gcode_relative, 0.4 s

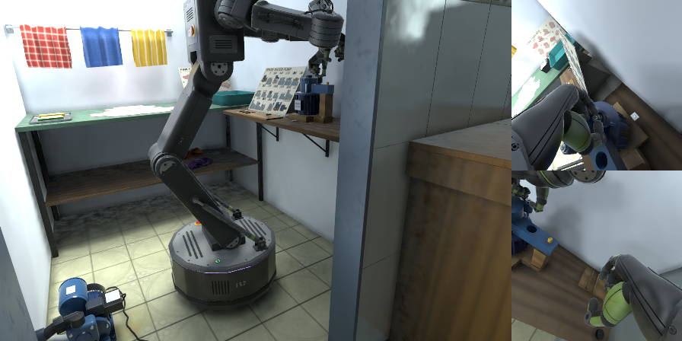R 473 -186 1035, 0 0 -100, 99 13 0, 23, tips 17 21 106, 17 73 107, 6 44 74, -10 40 66, -21 39 60. L 579 81 967, -1 0 -100, -2 -100 0, 3, tips 18 -33 107, 18 -60 108, 6 -43 74, -10 -40 66, -22 -39 60. Base. Camera -329 -1296 1027, 35 88 -32, 93 -38 -3

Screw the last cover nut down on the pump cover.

T1 G91 G1 X-0.2 Y0.3 Z0.2 A0.0 B0.0 C0.0 S23.6
T2 G91 G1 X1.0 Y1.8 Z0.2 A0.0 B0.2 C-23.2 S0.0
T2 M100 (thumb) 0.7 -6.3 -3.6
T2 M100 (index) 0.6 5.3 -3.8
T2 M100 (middle) 0.0 0.1 -3.2
T2 M100 (ring) 0.1 -0.2 -4.0
T2 M100 (little) 1.1 0.0 -2.9
